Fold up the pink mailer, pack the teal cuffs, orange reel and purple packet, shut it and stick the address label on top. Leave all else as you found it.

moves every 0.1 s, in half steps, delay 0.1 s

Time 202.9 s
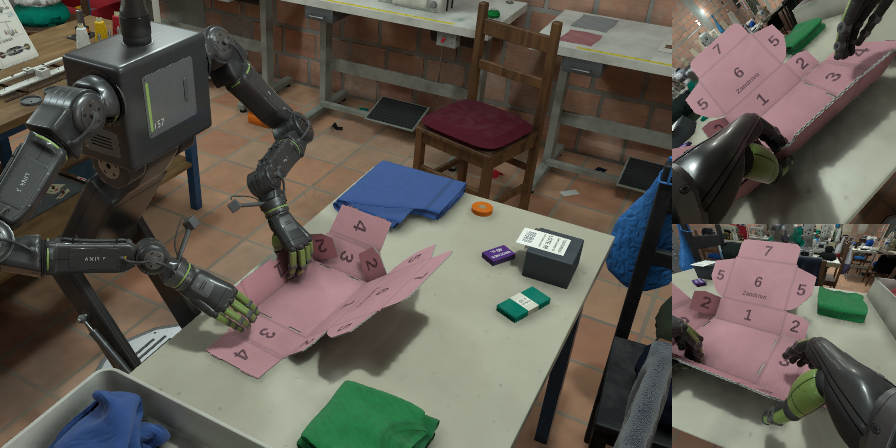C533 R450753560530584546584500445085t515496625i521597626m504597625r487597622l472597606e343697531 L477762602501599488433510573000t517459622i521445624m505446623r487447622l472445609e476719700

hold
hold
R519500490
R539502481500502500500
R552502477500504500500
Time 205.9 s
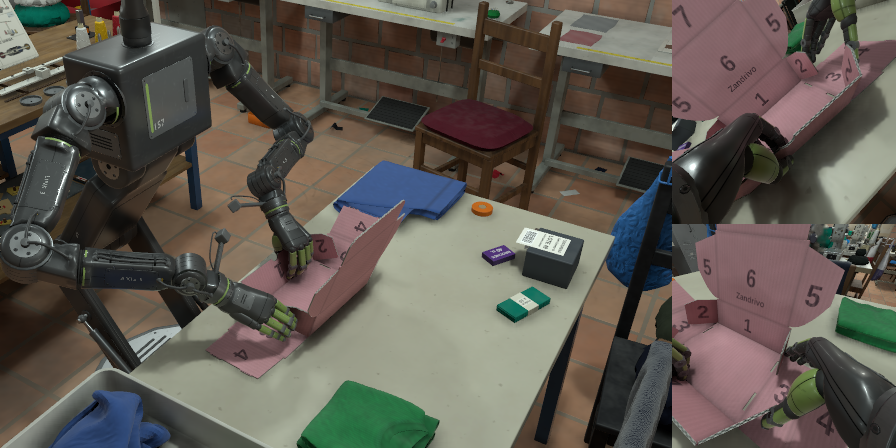C533 R468754556521584550592500461096t515492624i520603625m504602625r487602622l472601604e363697525 L477762602501599488433509573000t517459622i521445624m505446623r487447622l472445609e476719701

R533494551495526501500t500498500m500502500r500502500l500502499
R535500543492520507500t502498500
R534506538489514507500
R530508536489510507500i501499500m500498500r500498500l500498501
R511506513495504504500t502506502i500498501
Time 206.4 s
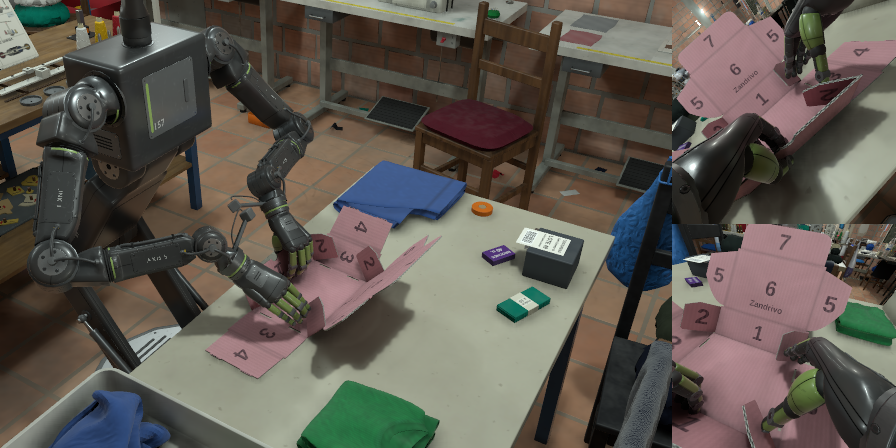C533 R476754567527588539583499444096t514489623i521603625m504604625r487604622l472603603e370711535 L477762602501599488433509573000t517459622i521445624m505446623r487447622l472445609e476719700

R488500481506498497500t501515503i500493501m500495500r500496500l500497502
R464496450514490492500t500523504i500490502m500493500e445450459
R447492428514484492500t500520502i500491501m500493500
R443486419506478494500t500510500
R443484423496472495500t500483497i500508498m500503500
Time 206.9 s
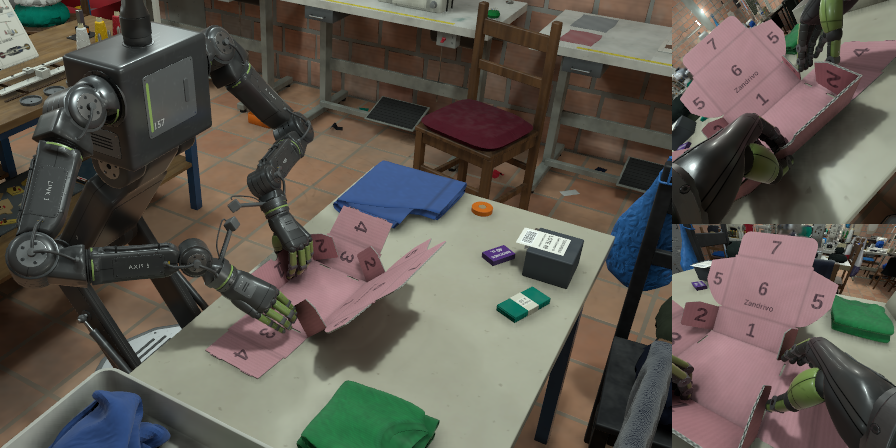C533 R469753558527584547587500451064t515513628i521590628m504595625r487600622l472599605e363704530 L477762602501599488433509573000t517459622i521445624m505446623r487447622l472445609e476719700

R455478442487472490500t500480497
R475482472489482491500m500504500
R492492493495492497500
R501498503
hold
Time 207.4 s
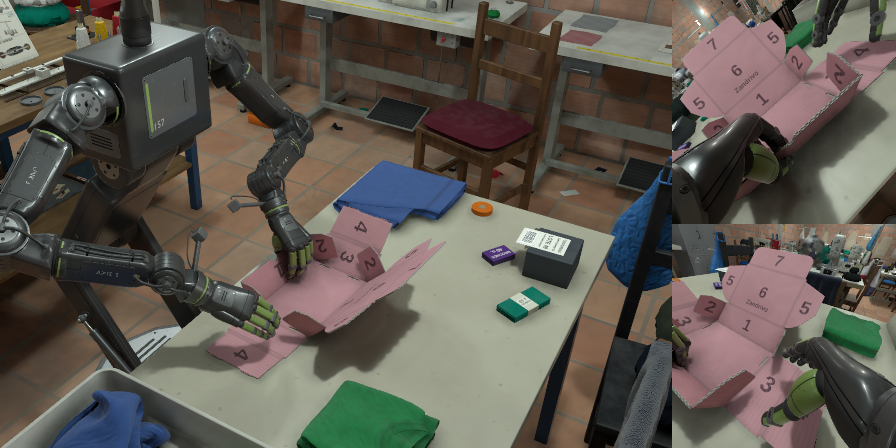C533 R460749548524586545594492466089t515495624i521599626m504599625r487600622l472599605e354688523 L477762602501599488433509573000t517459622i521445624m505446623r487447622l472445609e476719701

hold
L502500501500500500500
hold
hold
Lt502477490i499514494m500504499r500502500l500502500
hold
